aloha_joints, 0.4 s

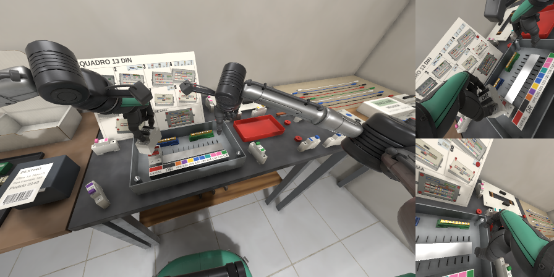R joints 79 42 -69 116 44 -100 81, 512 -122 104, -1 1 -100, 95 -32 -1, 35, tips 15 13 124, 15 81 125, 6 44 74, -10 40 66, -21 39 59. L joints 101 58 -83 127 68 -75 55, 460 110 150, -1 1 -100, -95 31 1, 23, tips 15 -20 124, 15 -73 125, 6 -45 63, -10 -42 56, -22 -42 51. Torso joints 233. Base. Head -9 38. Camera 144 -13 426, 69 -12 -72, -15 -99 2
[1.759, 1.005, -1.443, 2.224, 1.189, -1.308, 0.953, 0.24, 0.015, -0.020, 0.124, 0.015, -0.073, 0.125, 0.006, -0.045, 0.063, -0.010, -0.042, 0.056, -0.022, -0.042, 0.051, 1.387, 0.733, -1.197, 2.026, 0.774, -1.752, 1.421, 0.36, 0.015, 0.013, 0.124, 0.015, 0.081, 0.125, 0.006, 0.044, 0.074, -0.010, 0.040, 0.066, -0.021, 0.039, 0.059, 0.233, 0.000, 0.000, 0.000, -0.155, 0.665]

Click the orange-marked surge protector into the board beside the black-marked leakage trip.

[1.803, 0.731, -1.509, 2.169, 1.053, -1.644, 1.540, 0.08, 0.017, -0.043, 0.119, 0.018, -0.052, 0.120, 0.006, -0.044, 0.064, -0.010, -0.042, 0.057, -0.022, -0.042, 0.051, 1.376, 0.937, -1.161, 1.959, 0.795, -1.705, 1.413, 0.37, 0.015, 0.013, 0.124, 0.015, 0.081, 0.125, 0.006, 0.044, 0.074, -0.010, 0.040, 0.066, -0.021, 0.039, 0.059, 0.234, 0.000, 0.000, 0.000, -0.154, 0.664]
